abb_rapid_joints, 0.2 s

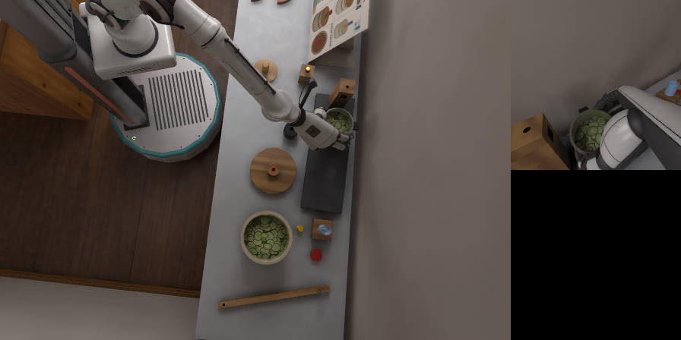R joints 46 42 87 -86 -19 137, 710 -479 108, 59 28 -76, 42 -91 0, 104, tips 21 5 177, 34 130 178, 9 131 178, -14 61 80, -31 59 72. Torso joints 477. Base. Camera 347 -760 1209, 4 16 -99, 98 -20 1
MoveAbsJ [45.5,42.1,87.0,-86.0,-19.5,137.3], vmax, fine, tool0;
g_MoveTo 103.9;
Set_thumb [20.8,5.2,176.9];
Set_index [33.9,129.9,178.1];
Set_middle [8.5,131.0,178.2];
Set_ring [-14.2,60.7,79.6];
Set_little [-31.3,59.5,71.9];
Set_torso [477.3];
Set_base [0.0,0.0,0.0];

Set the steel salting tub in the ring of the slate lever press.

MoveAbsJ [45.6,42.5,86.9,-84.7,-19.5,136.0], vmax, fine, tool0;
g_MoveTo 89.4;
Set_thumb [23.2,39.1,174.9];
Set_index [32.8,113.7,179.0];
Set_middle [8.7,115.6,177.1];
Set_ring [-14.7,60.4,79.3];
Set_little [-30.7,59.4,71.8];
